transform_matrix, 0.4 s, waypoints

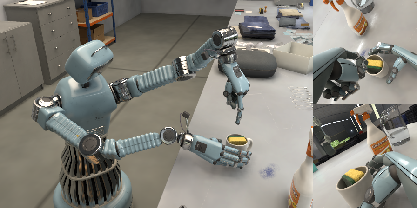R 713 392 61, -16 91 -39, 98 19 5, 108, tips 16 23 126, 25 155 128, 7 155 128, -11 155 123, -27 152 106. L 639 408 209, -48 -12 -87, -84 -22 50, 0, tips 34 -119 86, 32 -167 127, 6 -63 69, -9 -58 63, -21 -57 57. Camera 1383 -275 735, -78 41 -47, 47 88 -2
right matrix: -0.121 0.980 -0.157 0.713 0.377 0.192 0.906 0.392 0.918 0.051 -0.393 0.061; gripper: 0.108; thumb: 0.016 0.023 0.126; index: 0.025 0.155 0.128; middle: 0.007 0.155 0.128; ring: -0.011 0.155 0.123; little: -0.027 0.152 0.106
left matrix: 0.254 -0.839 -0.482 0.639 -0.967 -0.222 -0.124 0.408 -0.003 0.498 -0.867 0.209; gripper: 0.000; thumb: 0.034 -0.119 0.086; index: 0.032 -0.167 0.127; middle: 0.006 -0.063 0.069; ring: -0.009 -0.058 0.063; little: -0.021 -0.057 0.057

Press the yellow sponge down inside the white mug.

right matrix: -0.123 0.980 -0.159 0.714 0.377 0.194 0.906 0.334 0.918 0.051 -0.393 0.089; little: -0.028 0.155 0.103
left matrix: 0.256 -0.870 -0.421 0.583 -0.967 -0.231 -0.110 0.419 -0.001 0.435 -0.900 0.242; thumb: 0.035 -0.119 0.086; index: 0.032 -0.167 0.128; little: -0.020 -0.057 0.057
